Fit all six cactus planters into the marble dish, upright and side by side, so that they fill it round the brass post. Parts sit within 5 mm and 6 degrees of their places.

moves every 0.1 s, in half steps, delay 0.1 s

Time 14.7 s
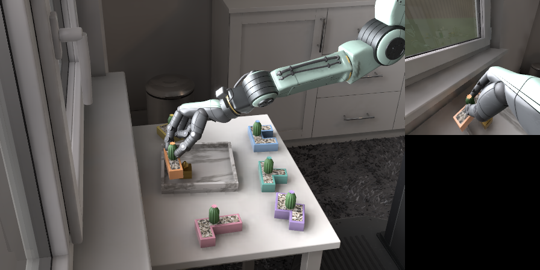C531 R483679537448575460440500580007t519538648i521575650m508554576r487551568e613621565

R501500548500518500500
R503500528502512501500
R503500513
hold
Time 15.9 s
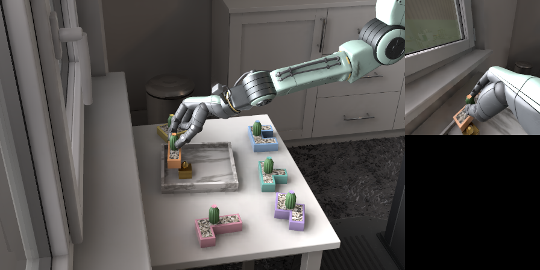C531 R483681550442575469452500588007t519538648i521575650m508554576r487552567e614621566

R496498499
R492500498498500499500
R490502499
R489502501
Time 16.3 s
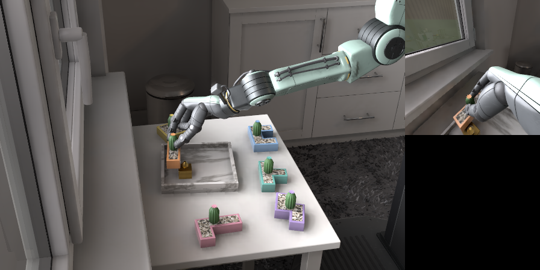C531 R483682549442575468452500588007t519538648i521575650m508554576r487552567e613621565

R492504500500498500500
R494504498
R498504499
R500506500
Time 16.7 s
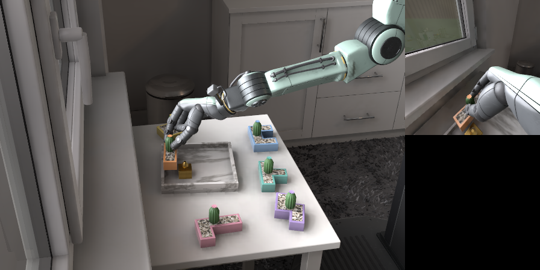C531 R480683549443575467451501587007t519538648i521575650m508554576r487552567e611620565

R500510500
R502514501498498501500
R504514501498496501500
R504514501500496500500
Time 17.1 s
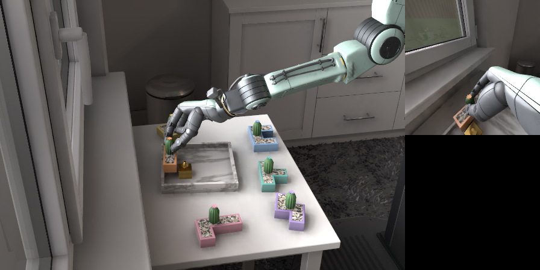C531 R480685549443575467451501587007t519538648i521575650m508554576r487552567e611620565

R502514501
R499514502
R498514501500498500500
R498510499
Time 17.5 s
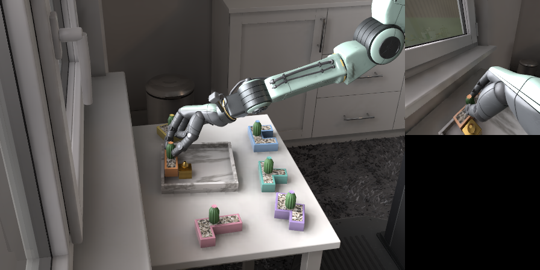C531 R481688549443575465449501586007t519538648i521575650m508554576r487552567e610620565

R500506500
R500504500
hold
hold
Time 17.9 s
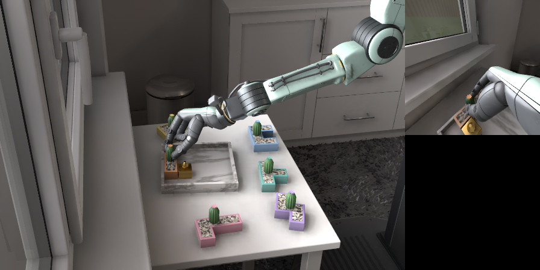C531 R481690549444575465448501586007t519538648i521575650m508554576r487552567e609620565

R500502500t501507498i501493498
Rt500502499i500498499
Rt500499500i500501500
hold
Rt500499500i500501500
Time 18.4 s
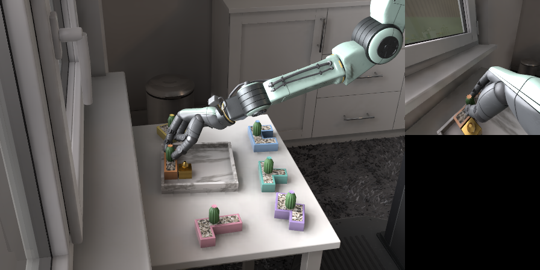C531 R481690549444575465448501586009t519536648i521577650m508554576r487552567e609620565

Rt500499500i500501500
Rt500497500i499503500
Rt500496500i499504500
Rm500500502r500499502
Rm500499507r500497507
Rt500499500m500498509r500497508
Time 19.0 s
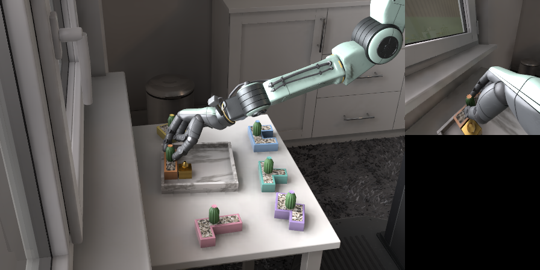C531 R481690549444575465448501586015t519533648i520581650m508554577r487552568e609620565

R500496500m500499507r500498508
R500488500m499501504r500499505
R504478501t501497500i500502500m500500503r500500504
R509462505503504497500t500494500i499505500m500500503r500500502
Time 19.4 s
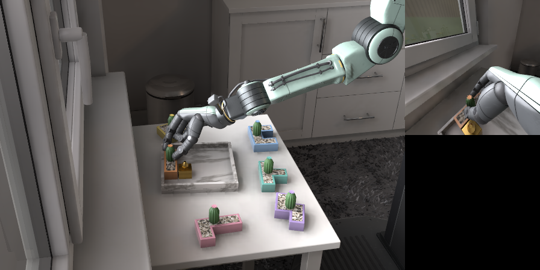C531 R480689549444575465448501586016t519532648i520582650m508552586r487549577e610620565

R520454510503510495500t500494500m500500503
R538466519505520491500
R559484528506528485500i500501500
R571494536507530483500
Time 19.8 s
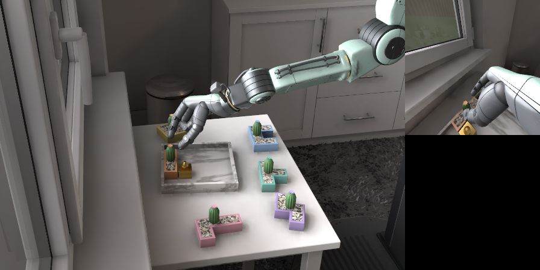C531 R486681552444578472456501590024t519526648i519586650m508552589r487549579e615621566

R578500542507532481500
R582500543507532481500
R582498543505532481500
R582500543503532480500
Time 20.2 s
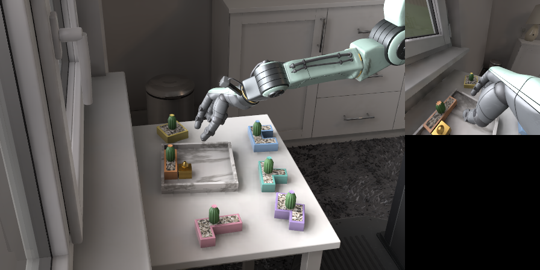C531 R503680561450586488478501598025t519526648i520587650m508552589r487549579e622622567

R579500544503534480500
R581500545502534478500
R579500544500532477500
R579500544499532479500
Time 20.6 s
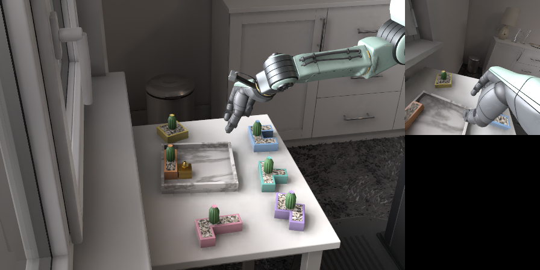C531 R521680571462593500503501600025t519526648i520587650m508552589r487549579e627622569

R577500544499532481500
R564500538499532481500
R550500530496528482500
R530500520497518489500
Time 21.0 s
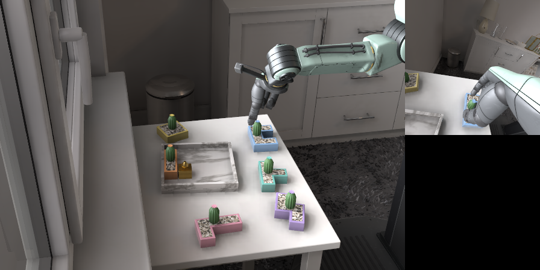C531 R538680581476597506527501596025t519526648i520587650m508552589r487549579e630622570

R516502510500508494500
R507500504501504496500
hold
hold
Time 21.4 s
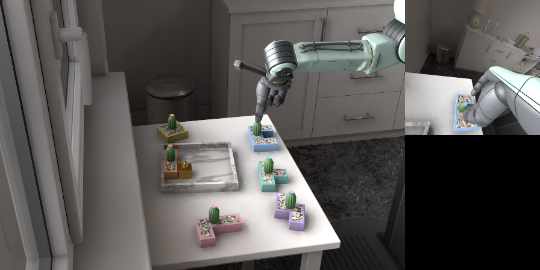C531 R543680584482598506535500594025t519526648i520587650m508552589r487549579e630622570

R498502499
R498506501
R498512501
R496524501
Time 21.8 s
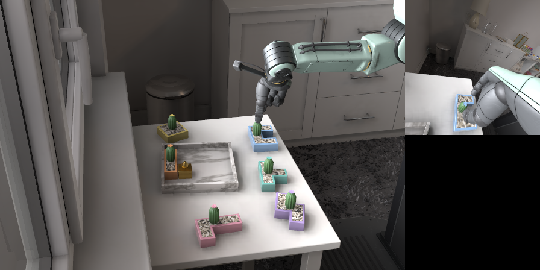C531 R543681584483598507535500594025t519526648i520587650m508552589r487549579e629622570

R493536502t500502500i500498500
R491540504i500497500
R493538502t501506499i501494499m500500498r500500498
R496528501t500502500i500497500m500500501r500500501
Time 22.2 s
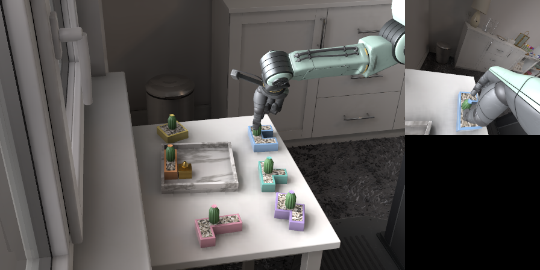C531 R541688584483598507535500594023t519527648i520585650m508552589r487549579e627622570

R498516501t500503500i500496500m500500501r500500501
R499508502t500502501i500497501
Rt500503500i500495500
R500502500t500504500i501494500
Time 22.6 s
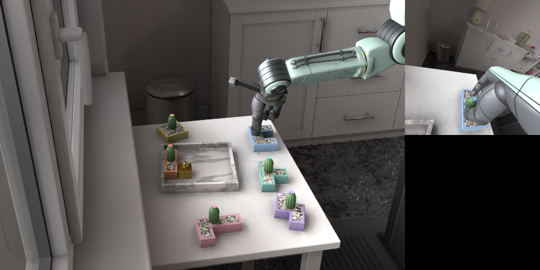C531 R541693584483598507535500594017t520530648i520581650m508552589r487549580e626622569

Rt500504500i501494500
Rt500504500i501494500
Rt500504500i500499500
Rt500499500i500498499
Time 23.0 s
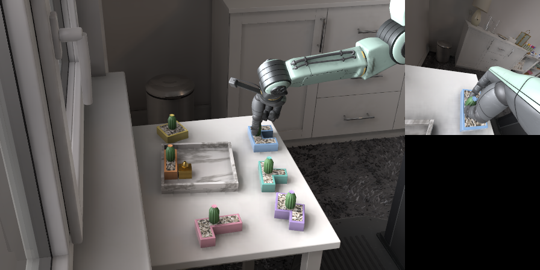C531 R541693584483598507535500594009t520535649i521574651m508552590r487549580e626622569

R500498500t500503499i500495498m500500499r500500499
R500496500t500507498i501490497m500500496r500500497
R500490500t501510497i502489497r500500496
R500480500m500500496
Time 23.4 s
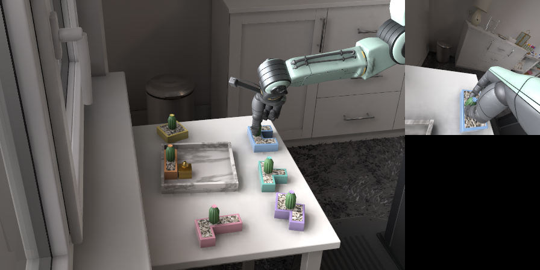C531 R541692584483598506535500594008t519535648i521572650m508553587r487549578e626622569

R498458499500494500500t501510498i501491498m500500496r500500497
R497440497500486500500m500500496r500500497
R495444495502474501500m500500496r500500497
R492458492502464501500m500500496r500501497
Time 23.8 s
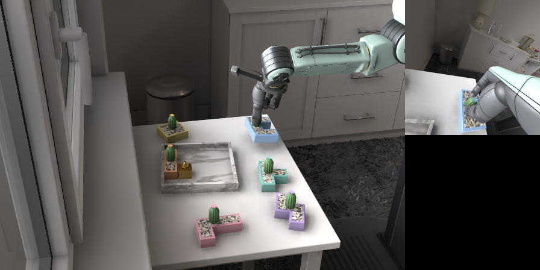C531 R540684584482598505530500595007t519536648i521572650m508553583r487549574e629622570

R488478491500458500500m500500496r500501497
R486492490500456500500
R487498488500456500500m500501497r500501497
R487500488500454500500
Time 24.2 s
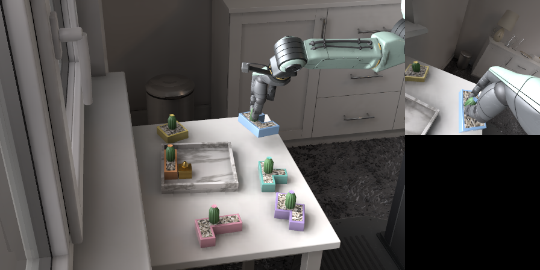C531 R538679581482598500496500600007t519536648i521572650m508553578r487550570e636622572

R487500488500454500500
R487500488499456502500r500501498
R485498488499456502500
R485500488499454502500
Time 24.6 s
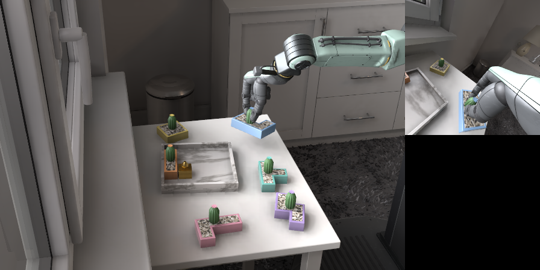C531 R534679578484598493461500592008t519536648i521572650m508554576r487551568e643621573

R487498488499454502500
R487498488500456500500
R485500488500456500500
R485500488498454501500
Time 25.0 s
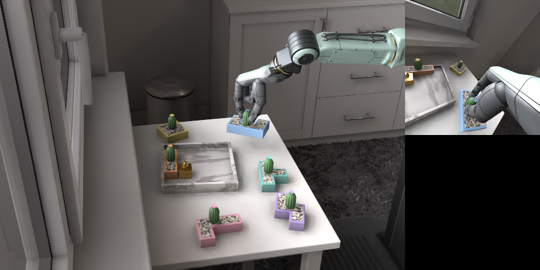C531 R531679575487598488432500573008t519536648i521572650m508554576r487551567e648621573

R485498488498454501500
R484498490499456502500
R485498488500456500500
R485498488500454500500
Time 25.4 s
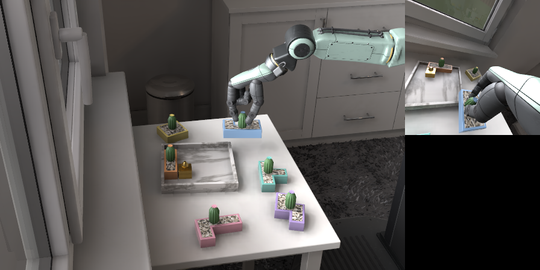C531 R528679573492598484411500545008t519536648i521572650m508554576r487551567e648621570

R485498488500454500500
R487500488498456499500
R485498488498454499500
R485498488500454500500
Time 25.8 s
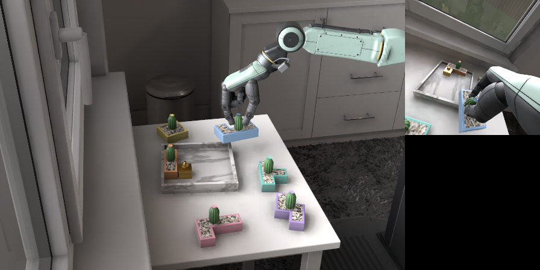C531 R525679570498598482401500512008t519536648i521572650m508554576r487551567e643621569

R485500488500454500500
R485500486500454500500
R483498485500456500500
R485498488498456499500
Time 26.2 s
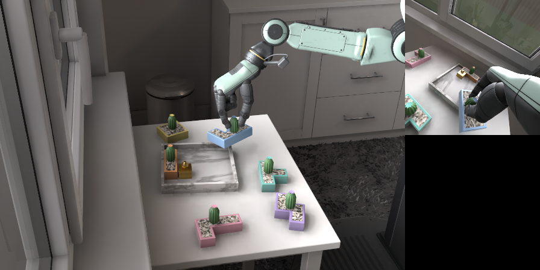C531 R522679566504598483403500476008t519536648i521572650m508554576r487551567e633622570

R485498488498454499500
R485498488500454500500
R485498488500456500500
R485498486500456500500t502509498m500500499
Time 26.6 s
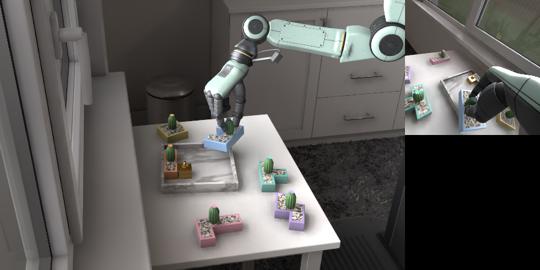C531 R518679564510598485417500444008t519536648i521572650m508554576r487551567e620622573

R485498486501456498500
R485498486499454498500
R485498486498456499500
R487498488500460500500
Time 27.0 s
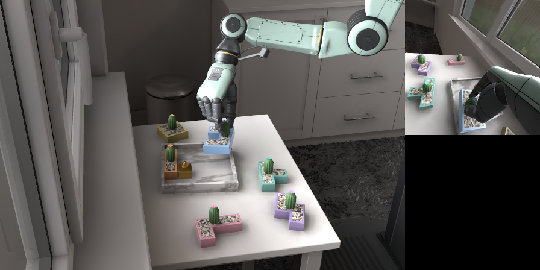C531 R515679560515598489442500419008t520536649i521572650m508554576r487551567e606619576

R490498491500468500500
R495498495500478500500
R499498498500488500500
R501500498
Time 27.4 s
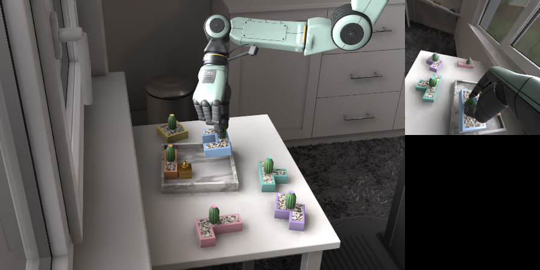C531 R513679559517598493461500408008t520536649i521572650m508554575r487551567e596616577

R500502500
R500504500
R500508500
R500512500
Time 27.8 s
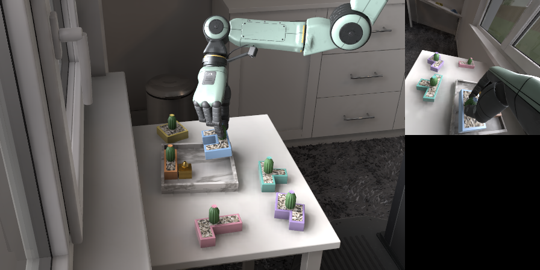C531 R513680559517598493461500408008t520536649i521572650m508554575r487551567e595615577

hold
hold
hold
hold
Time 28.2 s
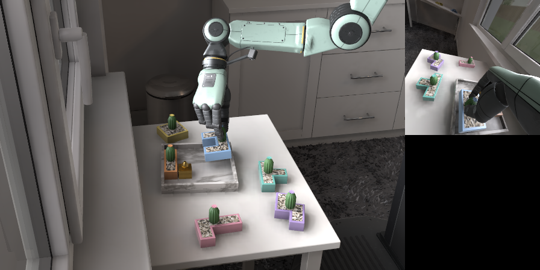C531 R513681559517598493461500408008t520536649i521572650m508554575r487551567e595615577

R504500499500502508500
R507502498498504516500
R509502496498504514500
R505502497499502510500
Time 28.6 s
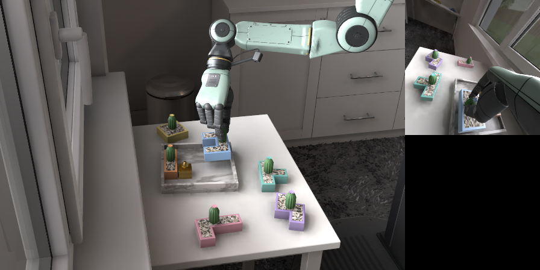C531 R514682558510599492460497409008t520536649i521572650m508554575r487551567e599617577

R502506499
R500512500499502502500
R500514500
R502514501
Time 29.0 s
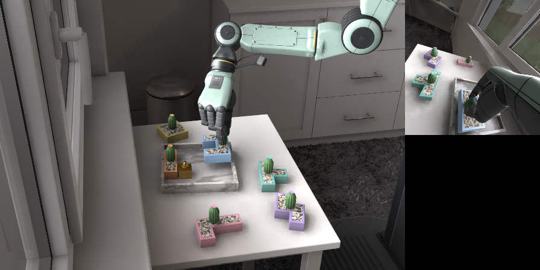C531 R514684558506599492459495409008t520536649i521572650m508554575r487551567e602618576

R500512500
R500512500
R501514502
R505514505
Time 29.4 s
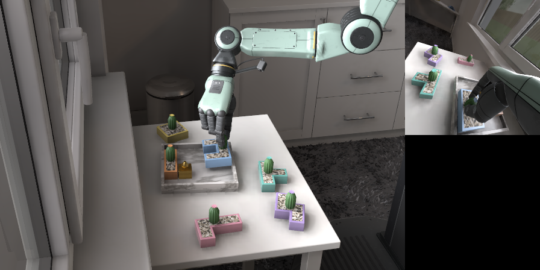C531 R515687558506599492459495409008t520536649i521572650m508554575r487551567e602618576

R503510503
R504506501
R502502501
hold
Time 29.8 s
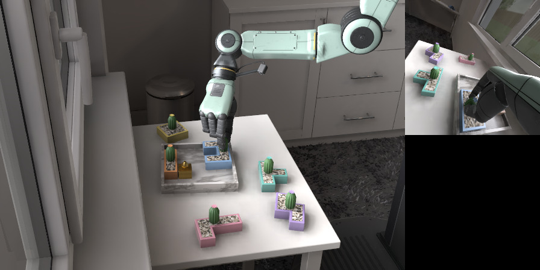C531 R515689559506599492459495409008t520536649i521572650m508554575r487551567e602618576

hold
R499502502t501507498i501493498
Rt500502499i500498499
R500500500t500499500i500501500
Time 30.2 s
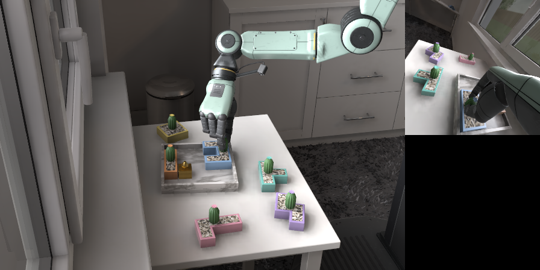C531 R515690559506599492459495409008t520536648i521572650m508554575r487551567e602618576

hold
Rt500499500i500501500
Rt500499500
Rt500497500i499503500
Rt500494500i499508500m500499503r500499504
Rt500496500i499507500m500499505r500498506
Rm500497507r500499506
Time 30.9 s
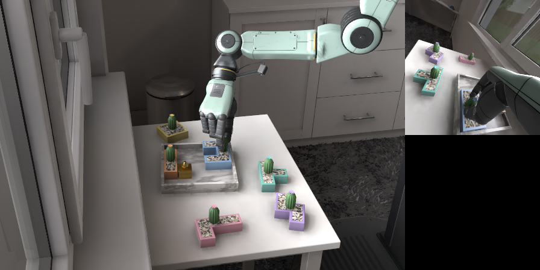C531 R515690559506599492459495409016t520530649i520579650m508553577r487551569e602618576

Rt500501500m500499508r500499507
Rm500501505r500499506
R500496500m500500504r500499505
R500490500m500500503
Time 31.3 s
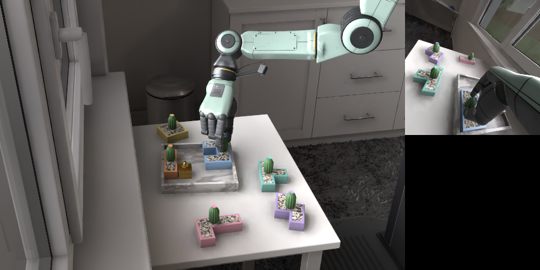C531 R515690559506599492459495409017t520530649i520582650m508552585r487549578e602618576

R500480500t500498500i500502499m499500503
R505458497499502496500t500495500i500505499r500500501
R510436494496506491500m500501502
R518424488493512486500i499503500
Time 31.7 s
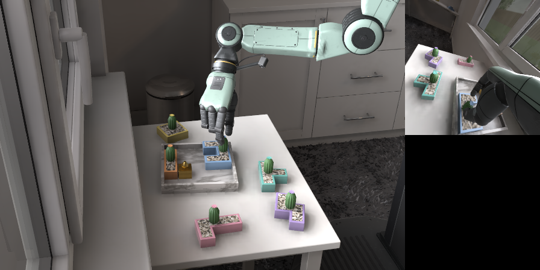C531 R516682558508599491457495410022t520527649i520585649m508552588r487548580e603618576

R525422484491518479500
R532430480488520474500
R540446476485522473500
R542470476485522473500
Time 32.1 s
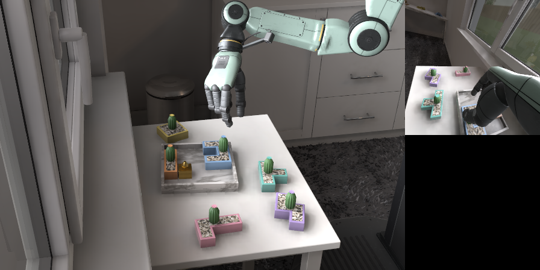C531 R523666554521596482445497417025t520526648i519587650m508552589r487548580e606619575

R542488476485522473500
R542498476482522474500
R539502477482522476500
R534504482482520481500
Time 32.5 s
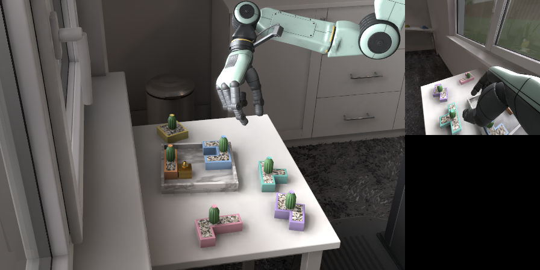C531 R533663548535587465431499428025t520526648i519587650m508552589r487548580e613621574

R526502486484516483500
R515502492489510489500
R507502496495506495500
hold
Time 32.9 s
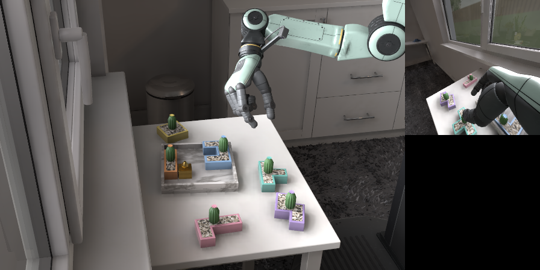C531 R538663545539579453423500436025t520526648i519587650m508552589r487548580e619621573

hold
hold
R500504500
R500518500e500518500
R500534500e500536500
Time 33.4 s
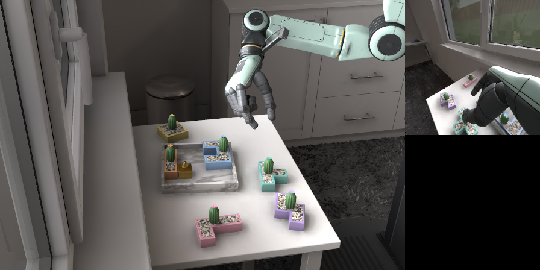C531 R538664545539579453423500436025t520526648i519587650m508552589r487548580e619622573

R500546500e500544500
R500552500e500542500
R500546500e500540500
R500538500e500540500
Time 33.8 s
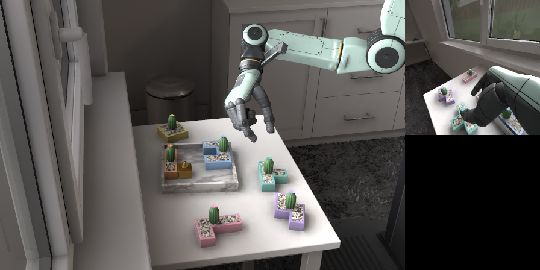C531 R538675545539579453423500436025t520526648i519587650m508552589r487548580e619630573

R500538500e500540500
R500536500e500540500
R500524500e500536500
hold
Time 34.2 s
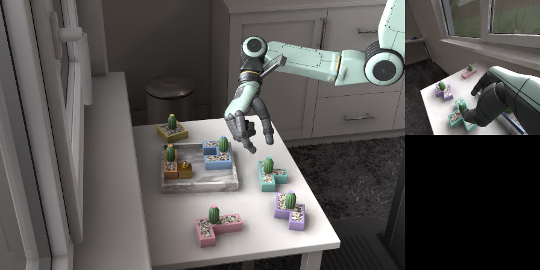C531 R538683545539579453423500436025t520526648i519587650m508552589r487548580e619639573

hold
hold
hold
hold
R501506496
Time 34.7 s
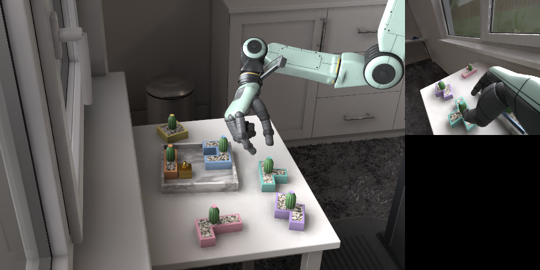C531 R538683545539579453423500436025t520526648i519587650m508552589r487548580e619641573

R504512493
R511520489
R515528483t500502500
R516532479
